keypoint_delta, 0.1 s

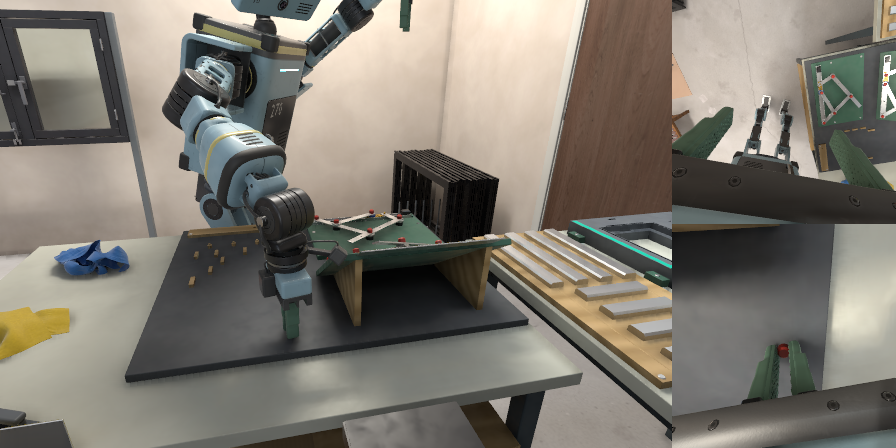R -79 415 551, 0 100 0, 38 0 -93, 13. L 199 -111 1243, 0 100 0, -22 0 -97, 110. Base. Camera 445, 0 38 93, 100 0 0

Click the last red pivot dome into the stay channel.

R500495503504500487494500511 L500500500 B500500500
